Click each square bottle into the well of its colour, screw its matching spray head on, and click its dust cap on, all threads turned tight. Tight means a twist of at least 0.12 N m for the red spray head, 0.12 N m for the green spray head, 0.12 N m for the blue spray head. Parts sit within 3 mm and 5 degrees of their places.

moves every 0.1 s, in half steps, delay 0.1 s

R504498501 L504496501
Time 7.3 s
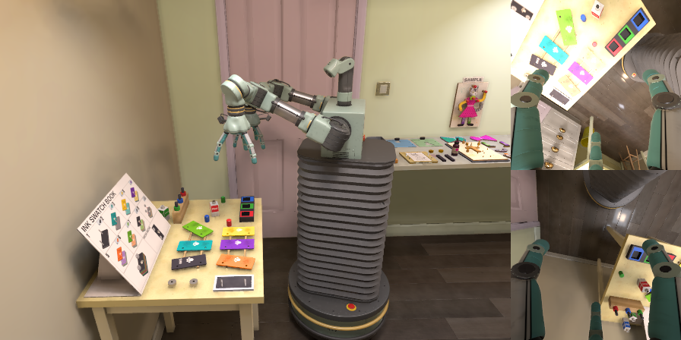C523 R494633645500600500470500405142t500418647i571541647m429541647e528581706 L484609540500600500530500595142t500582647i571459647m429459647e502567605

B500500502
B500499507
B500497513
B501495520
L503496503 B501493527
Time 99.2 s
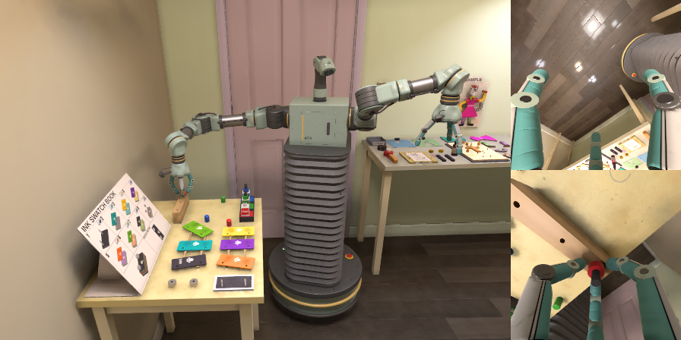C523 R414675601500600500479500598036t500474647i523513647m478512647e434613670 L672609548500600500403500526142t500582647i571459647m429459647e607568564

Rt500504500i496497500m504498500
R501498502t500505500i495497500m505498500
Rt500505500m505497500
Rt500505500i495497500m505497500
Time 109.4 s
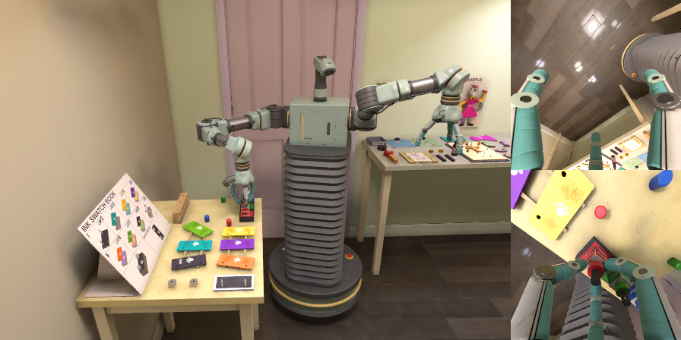C523 R486671567501600500459500591032t500476646i521512646m479512646e446609625 L672609548500600500403500526142t500582647i571459647m429459647e607568564

R502498500500358500500
R502498500500358500500
R501496502498358500500
R500496502498358500500
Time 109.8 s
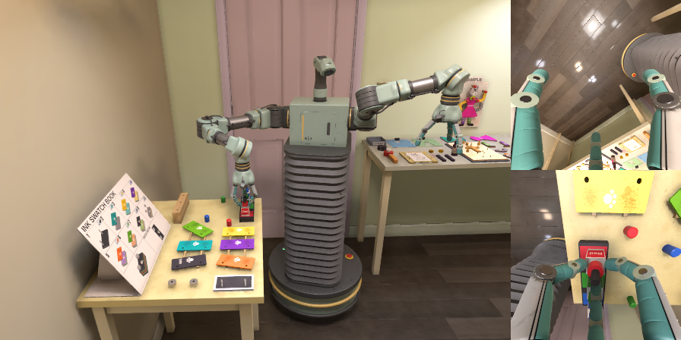C523 R486672567500600500405500530032t500476646i521512646m479512646e446605625 L672609548500600500403500526142t500582647i571459647m429459647e607568564

R501496502500358500500
R500498502500358500500
R501498502500358500500
R501498502500366500500
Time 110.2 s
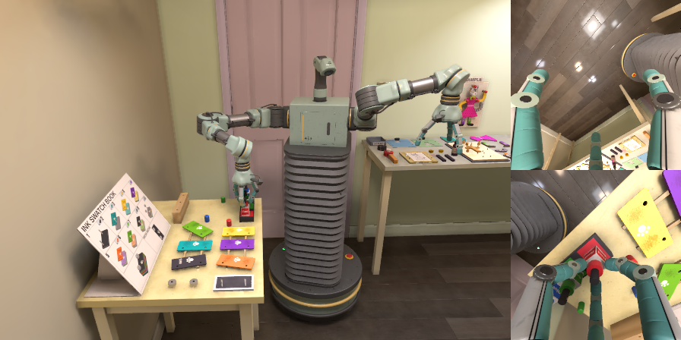C523 R486672567500600500414500449032t500476646i521512646m479512646e447601624 L672609548500600500403500526142t500582647i571459647m429459647e607568564

R501496502500404500500
hold
hold
R502498500500496500500
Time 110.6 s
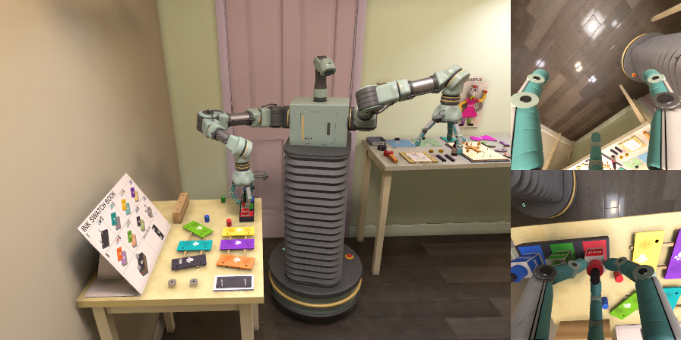C523 R486671567500600500442500418032t500476646i521512646m479512646e447599624 L672609548500600500403500526142t500582647i571459647m429459647e607568564

hold
hold
R501498502t500504500i497498500m503498500
R503500505i496498500m504497500
R503502505t500505500i496498500
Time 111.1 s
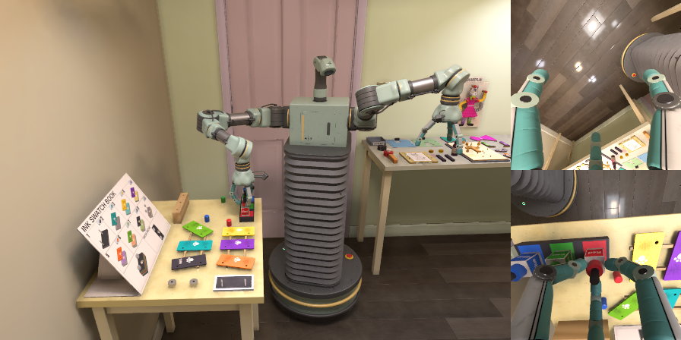C523 R486672567500600501443500418029t500478646i520511646m480512647e447599624 L672609548500600500403500526142t500582647i571459647m429459647e607568564

R501504504t500505500i496498500m504497500
R501504502t500505500i496498500m504498500
R501504502500508500500t500503499i496498498m505498498
R501504502500548500500t500510494i486492492m514492492
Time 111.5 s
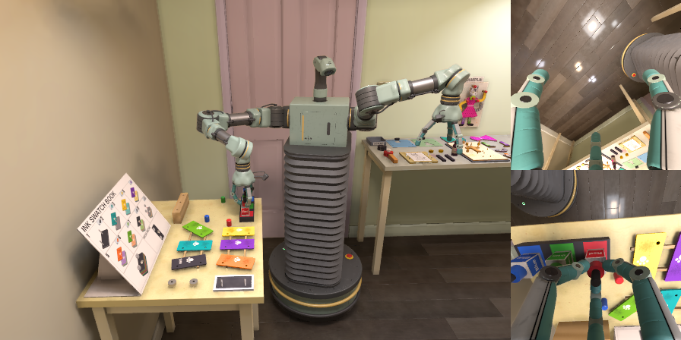C523 R486672567500600500443500418022t500481647i517510647m483510647e447600624 L672609548500600500403500526142t500582647i571459647m429459647e607568564

R500502502500592500500t500517490i478487485m522487485
R500502502500626500500t500519489i476486484m524485484
R501498502500638500500t500518491m523486485
R501498502500642500500m522486486
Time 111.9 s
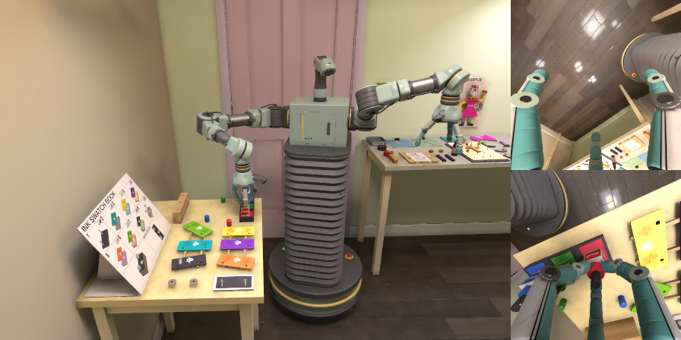C523 R486673567500600500409501458019t500483645i516508645m485509645e446603625 L672609548500600500403500526142t500582647i571459647m429459647e607568564

R501498502500644500500i477488486
R501498502500644500500
R501498502500644500500
R501498502502644500500
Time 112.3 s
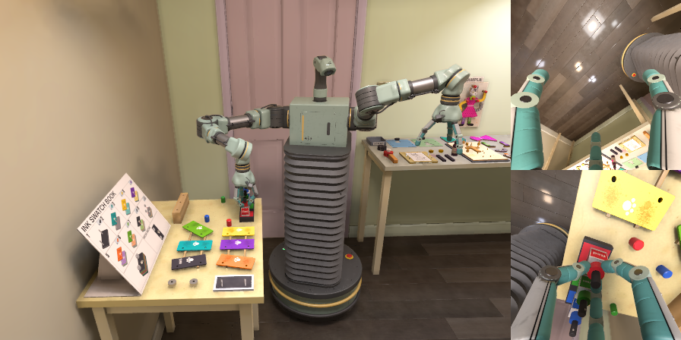C523 R486673567501600500408501540019t500483645i516508645m485509645e446607625 L672609548500600500403500526142t500582647i571459647m429459647e607568564

R502498500502644500500
R502498500502642500500
R501498502500642502500
R501498502500642502500
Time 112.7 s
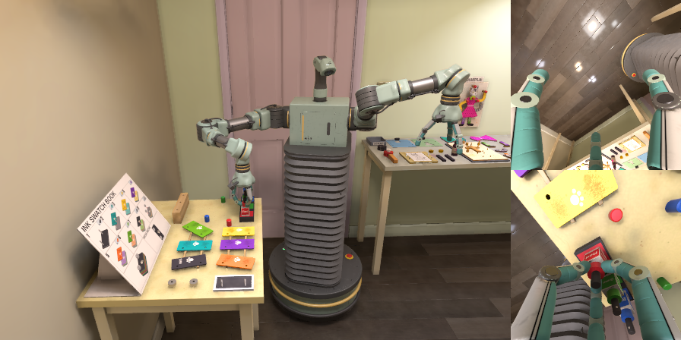C523 R486673567501600500470500595019t500483645i515508645m485509646e446611625 L672609548500600500403500526142t500582647i571459647m429459647e607568564

R501496502500644500500
R501498502500644500500
R501498502502644500500m521485485
R501496502502642500500
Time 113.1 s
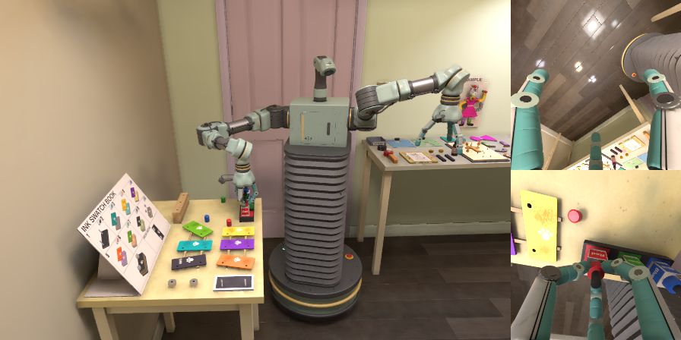C523 R486673567501600500552500586019t500483646i515508645m485509646e446616626 L672609548500600500403500526142t500582647i571459647m429459647e607568564

R501496502500642500500
R501496502500644500500
R501496502500644500500e510538494
R502496500500644500500
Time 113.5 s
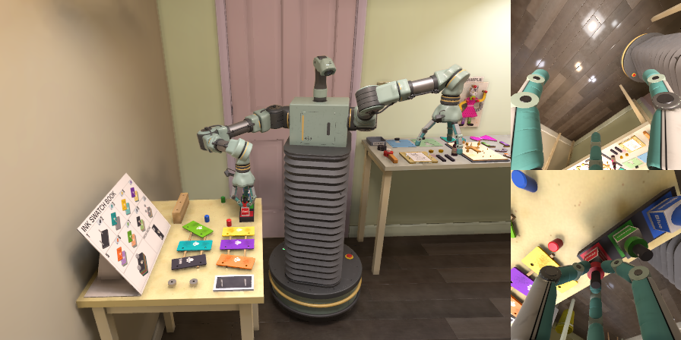C523 R486673567500600500598500518019t500482646i515509645m485508646e447622626 L672609548500600500403500526142t500582647i571459647m429459647e607568564

R502496500500642500500
R501496502500642500500
R501496502500638500500t500518490i475490485m520484486
R501496502500612500500
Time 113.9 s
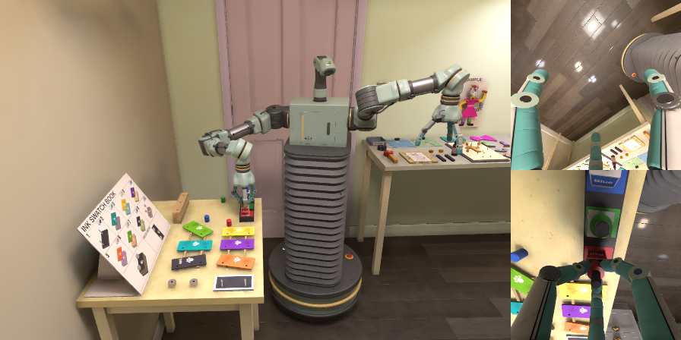C523 R486673567500600500579500438019t500482646i517505645m487511645e448628625 L672609548500600500403500526142t500582647i571459647m429459647e607568564

R503496503500578500500i473495485m516480486e505510495
R502496500500542500500i473498486m515476486
Ri473501487m513474486
Ri473502487m512472485
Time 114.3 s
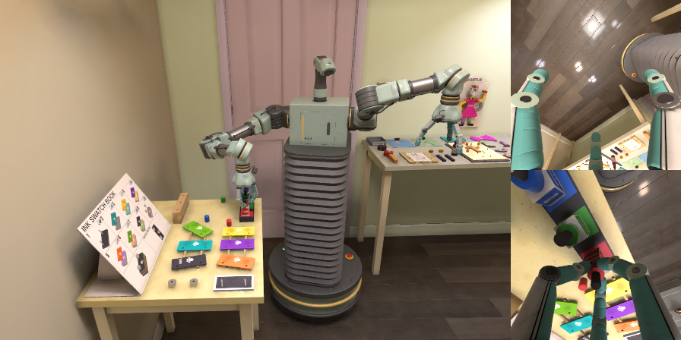C523 R486674567500600500545500411019t500483645i517501644m490515645e449629625 L672609548500600500403500526142t500582647i571459647m429459647e607568564

Rt501518490i472503487m512471485
Rt501518490i472504487m512470485
Rt501514493i478501490m511477489
Rt500505498i493500498m504494498
Rt500499500i501500500m499500500
Rt500498500i501502500m498501500
R501492502t500497500i502503500m496501500
R501476502t500497500i502504500m495501500
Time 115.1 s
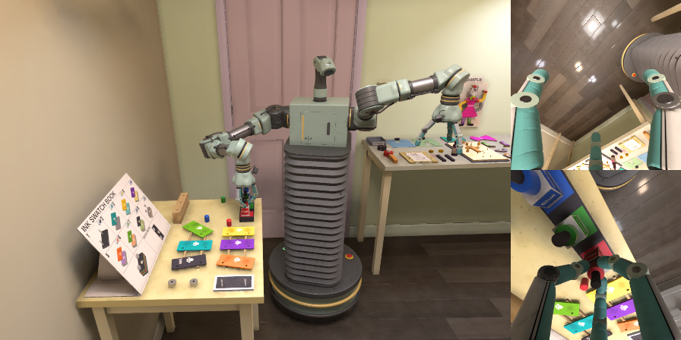C523 R486673567500600500544500410024t500480646i520501645m489517645e449629625 L672609548500600500403500526142t500582647i571459647m429459647e607568564

R500454502500498500500t500495500i504507501m492499501
R500424502500482500500i503509501m492498501
R494406499500464500500i502508501m494497501e493416488
R473420483500444500500t500499501i500505501m496498501
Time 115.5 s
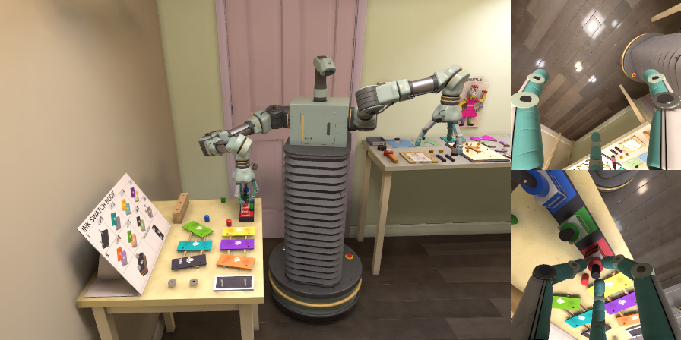C523 R486665567500600500549500413033t500475646i523509646m481515646e448621624 L672609548500600500403500526142t500582647i571459647m429459647e607568564

R451456465500432500500m498498501
R438512453500426500500
R436556453500424500500i500501500m499499500
R444586459500422500500
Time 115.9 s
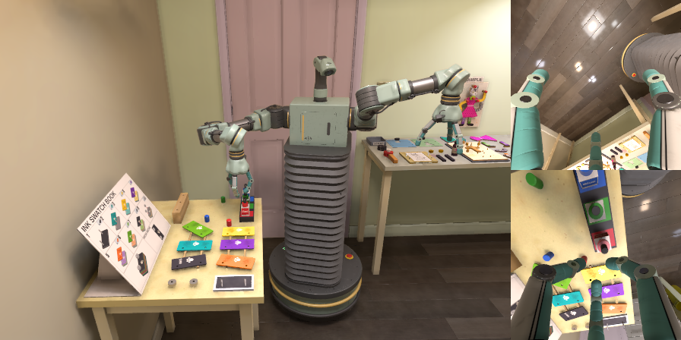C523 R478660561500600500579500438035t500474647i523512647m478513647e447614623 L672609548500600500403500526142t500582647i571459647m429459647e607568564

R455596468500424500500
R469586477498432500500
R479568486498444501500
R489540493498464501500
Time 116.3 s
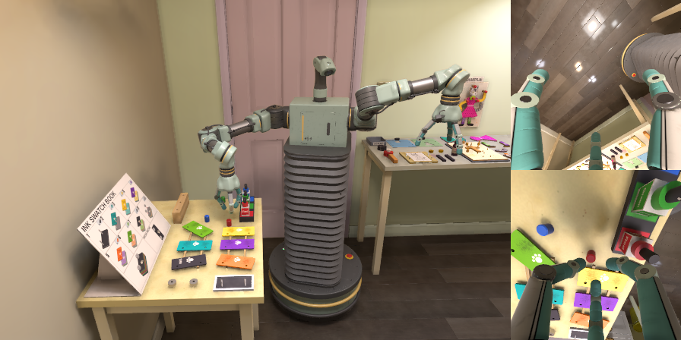C523 R470676555501600501597499477036t500474647i523513647m478513646e448620622 L672609548500600500403500526142t500582647i571459647m429459647e607568564

hold
R500502500
hold
hold
